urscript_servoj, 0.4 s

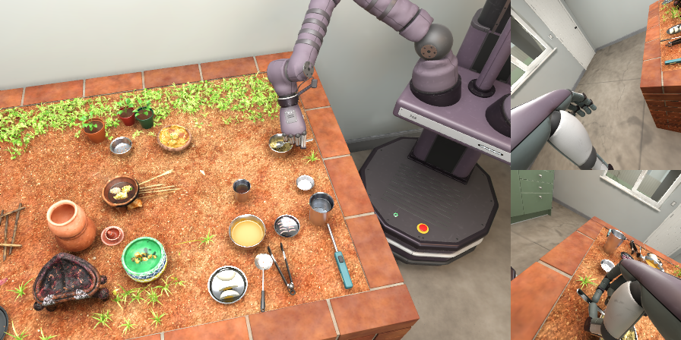R joints 85 42 73 107 -32 45 -45, 495 -414 782, -13 11 -98, 75 67 -2, 0, tips 17 32 122, 17 48 124, 7 37 66, -9 36 58, -23 35 53. L joints -42 8 -46 107 -18 30 4, 589 329 1007, 0 0 -100, -100 0 0, 114, tips 15 24 137, 21 -109 141, 4 -109 141, -13 -110 136, -28 -111 118. Torso joints 422. Camera 1350 -17 1905, -49 -33 -81, -55 83 0
servoj([1.4805, 0.7385, 1.2684, 1.8742, -0.5589, 0.7884, -0.7831]) # right
rq_move(255) # right
set_thumb([0.017, 0.032, 0.122]) # right
set_index([0.017, 0.048, 0.124]) # right
set_middle([0.007, 0.037, 0.066]) # right
set_ring([-0.009, 0.036, 0.058]) # right
set_little([-0.023, 0.035, 0.053]) # right
servoj([-0.7339, 0.1403, -0.8000, 1.8592, -0.3209, 0.5319, 0.0783]) # left
rq_move(0) # left
set_thumb([0.015, 0.024, 0.137]) # left
set_index([0.021, -0.109, 0.141]) # left
set_middle([0.004, -0.109, 0.141]) # left
set_ring([-0.013, -0.110, 0.136]) # left
set_little([-0.028, -0.111, 0.118]) # left
set_torso([0.422])

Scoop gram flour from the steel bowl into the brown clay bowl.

servoj([1.5129, 0.6016, 1.2339, 2.0577, -0.6409, 0.5292, -0.7560]) # right
set_thumb([0.017, 0.039, 0.119]) # right
set_index([0.018, 0.041, 0.120]) # right
set_middle([0.007, 0.037, 0.068]) # right
set_ring([-0.009, 0.035, 0.060]) # right
